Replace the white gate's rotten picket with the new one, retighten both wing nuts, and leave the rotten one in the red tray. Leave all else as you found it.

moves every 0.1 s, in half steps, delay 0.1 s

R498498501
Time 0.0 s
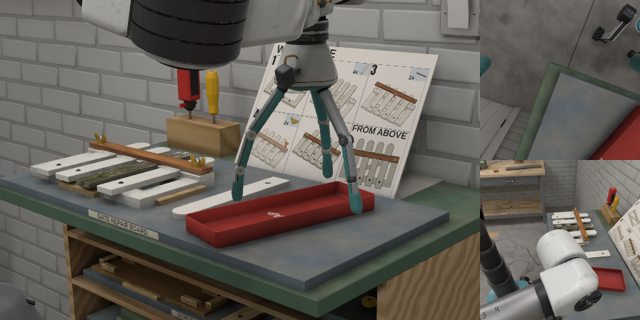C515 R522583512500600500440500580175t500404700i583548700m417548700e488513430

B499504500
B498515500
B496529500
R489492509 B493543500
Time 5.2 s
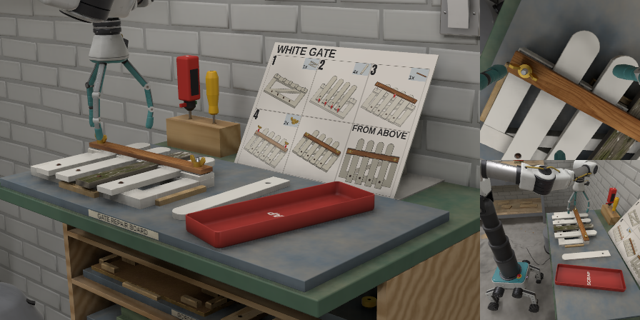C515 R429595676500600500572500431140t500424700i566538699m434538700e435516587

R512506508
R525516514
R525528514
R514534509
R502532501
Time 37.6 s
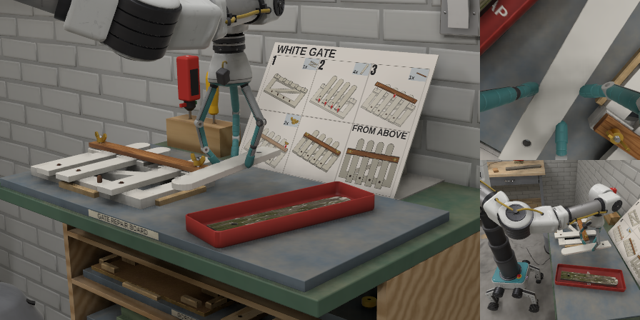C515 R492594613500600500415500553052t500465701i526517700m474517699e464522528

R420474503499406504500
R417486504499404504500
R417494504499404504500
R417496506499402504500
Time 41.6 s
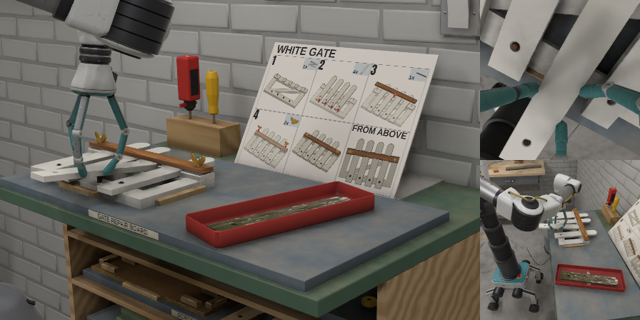C515 R426602619489599491572501430052t500465701i526517700m474517699e460525541

hold
R505500510502500499500
R515502519503500497500
R525506529506500495500
R531508537506500495500
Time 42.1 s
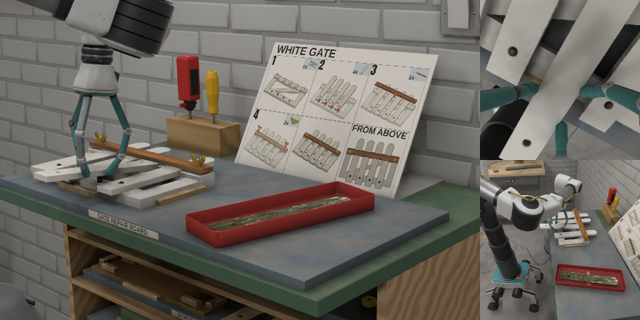C515 R428603621491599492572501430052t500465701i526517700m474517699e460525542

R540508546
R548508555503500497500
R555506559
R553506558
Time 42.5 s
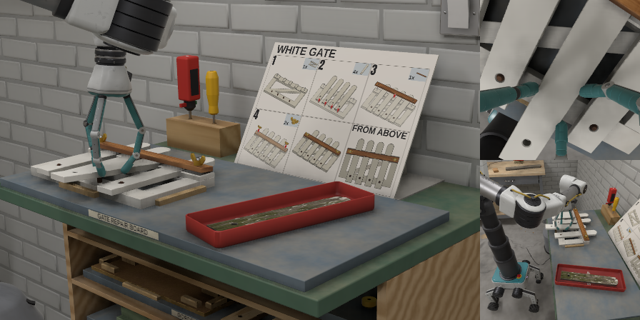C515 R435605629492600494572502430052t500465701i526517700m474517699e459524547

R545504550
R533502537
R520500523
hold
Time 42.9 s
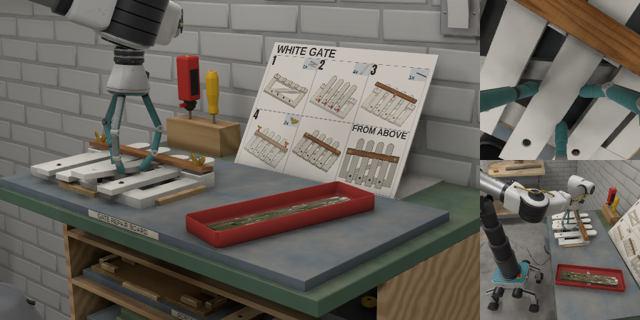C515 R442606636492600494572502430052t500465701i526517700m474517699e457523552

hold
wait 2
R498498501
R498500501502500501500
R498502501504500499500
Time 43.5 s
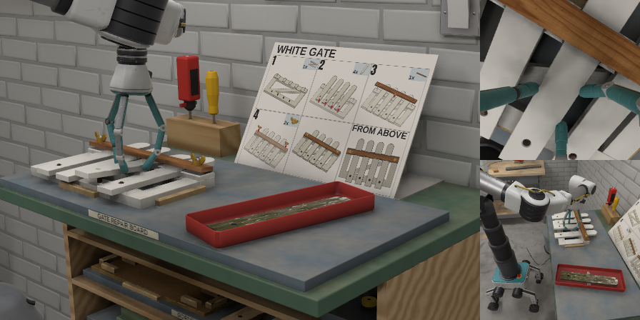C515 R442606637492600495572502430052t500465701i526517700m474517699e457523553

R496504499505500497500
R494506498508500494500
R495508496509498492500
R494508498508498494500
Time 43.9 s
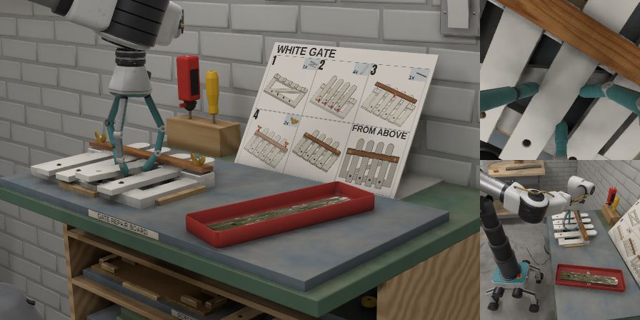C515 R442607637495600498572503431052t500465701i526517700m474517699e458524550

R494506498506500494500
hold
hold
hold
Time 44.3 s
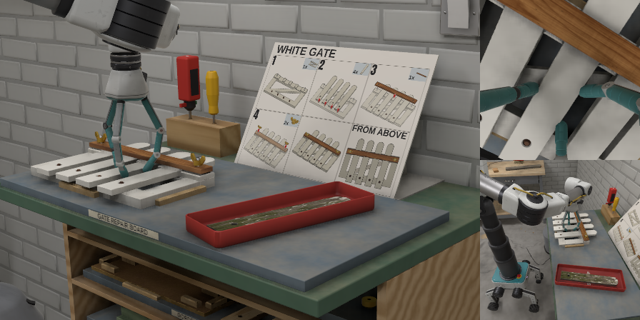C515 R442608637498600501572502431052t500465701i526517700m474517699e458524549

hold
Rt500505499i502500499m497500500
Rt500502500i501500500m499500500
Rt500499500
Rt500499500i501499500m499499500
Rt500499500
Rt500498500i502500500m498500500
Rt500495499i507502500m494502500
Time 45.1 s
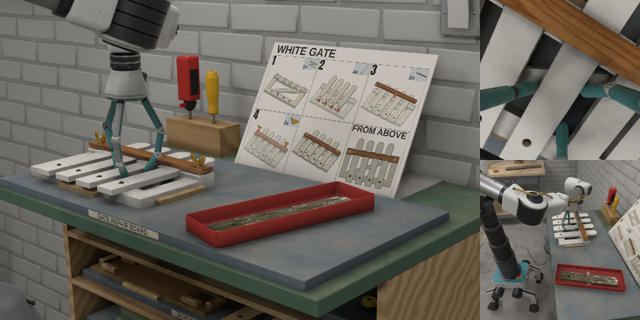C515 R442608637498600501572502431057t500462701i527519700m473519699e458524549

Rt500496499i509502500m492502500
Rt500500499i506501500m494501500
Ri501500500m498500501
R498496499i499499500m500499500
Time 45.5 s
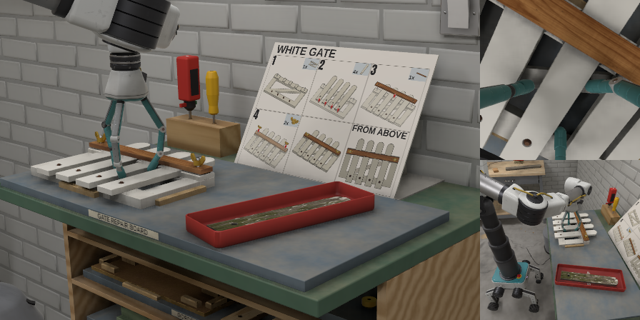C515 R442608637498600501572502431068t500460700i535521700m465521700e458524549

R498482499
R498466501
R493444508
R490432518
R490442518e502482515
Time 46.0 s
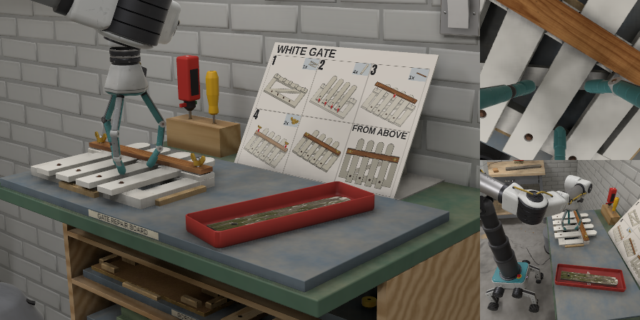C515 R442603637498600501572503431067t500460700i534520700m466520699e459521549

hold
hold
hold
hold
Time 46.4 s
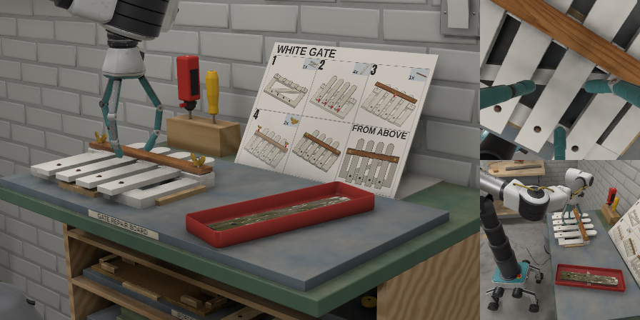C515 R441597639498600501572502431067t500460700i534520700m466520699e459520551

hold
R489486522t500497500i502501500m497502500
R481476547t500492500i507504500m493504500
R470472579t500487500i512507500m488507500
R459480600499500498500t500484500i514508500m486508500
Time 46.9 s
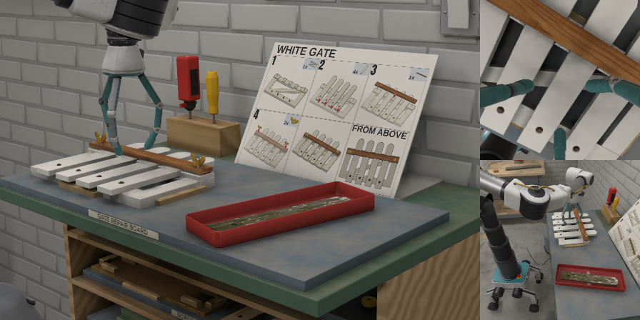C515 R440595643497600501572503431078t500454700i539523700m461523699e457519556

R453488613t500484500i515508500m485509500
R451494619499500496500t500484500i515508499m485509500
R455496614t500484500i515508499m486508500
R458500602t500489500i510506500m490506500
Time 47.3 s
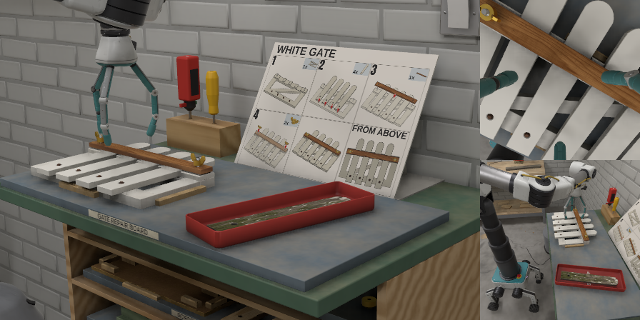C515 R434593660498600500572501431123t500432700i559534700m441534700e447516574

R465504588501500498500m495503500
R470508570
R480506546501500498500
hold
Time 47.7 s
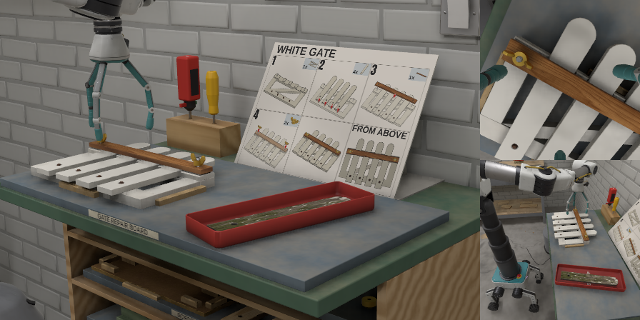C515 R429594674499600499572500431140t500424700i566538700m434538700e436514586

hold
hold
hold
R498504493
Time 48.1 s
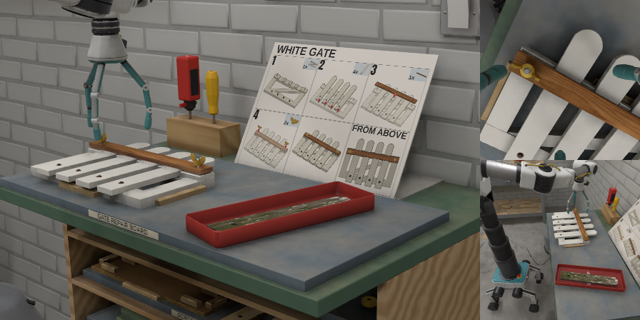C515 R428595676499600500572500431140t500424700i566538700m434538700e436514587

R498510485
R499522483
R500528487
R501530496
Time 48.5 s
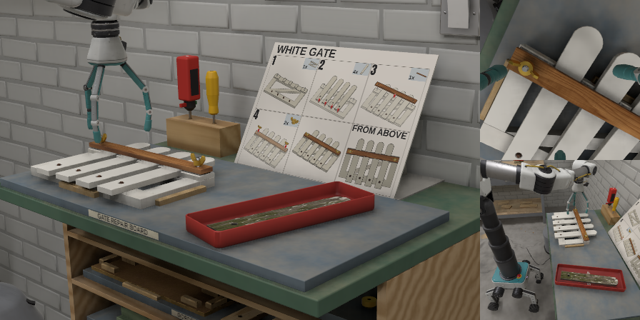C515 R428597674500600500572500431140t500424700i566538700m434538700e437516585

R501524502
R503514509
R505506516
R514500523
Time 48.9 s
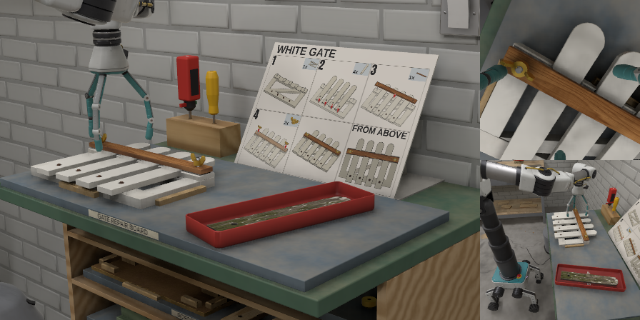C515 R429601674499600500572500431140t500424700i566538700m434538700e435517586

R523498526
R536498519
R544498507
R541498488
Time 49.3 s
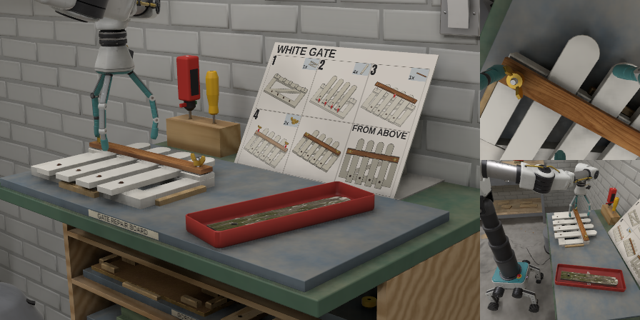C515 R433601678499600500573500431141t500422700i566538700m434538700e432515589

R536498471
R522498461t500503500
R506498454t500504500
R487498452t500506501
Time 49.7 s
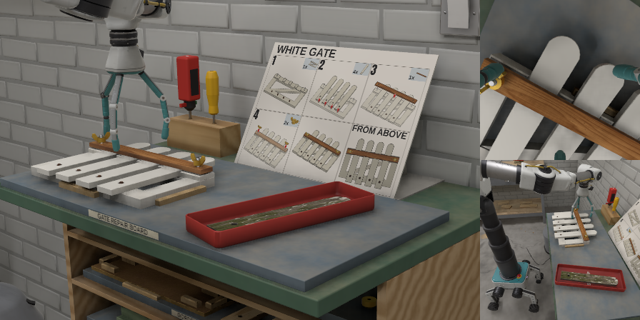C515 R438601674500600500572500431143t500419699i566538700m434538700e438516584

R474500456t500507501
R459500469
R451500483t500504501
R448498505
